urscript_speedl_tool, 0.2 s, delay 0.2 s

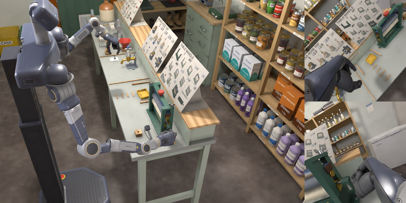R 132 1135 1201, 23 36 90, 96 -24 -15, 0, tips 21 44 80, 18 46 124, 6 44 74, -10 40 66, -22 38 60. L -247 921 1751, 0 100 -1, -100 0 -3, 19, tips 16 -24 125, 14 -72 125, 6 -43 74, -10 -41 66, -21 -39 60. Base. Camera 1243, 1 61 79, 100 -2 0

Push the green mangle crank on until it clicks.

speedl(in_tool([0.012, -0.010, 0.020, 0.00, 0.00, 0.00]), a=5) # right
rq_move(255) # right
set_thumb([0.000, 0.000, 0.000]) # right
set_index([0.000, 0.000, 0.000]) # right
set_middle([0.000, 0.000, 0.000]) # right
set_ring([0.000, 0.000, 0.000]) # right
set_little([0.000, 0.000, 0.000]) # right
speedl(in_tool([0.000, 0.000, 0.000, 0.00, 0.00, 0.00]), a=5) # left
rq_move(205) # left
set_thumb([0.000, 0.000, 0.000]) # left
set_index([0.000, 0.000, 0.000]) # left
set_middle([0.000, 0.000, 0.000]) # left
set_ring([0.000, 0.000, 0.000]) # left
set_little([0.000, 0.000, 0.000]) # left
set_base([0.000, 0.000, 0.00])
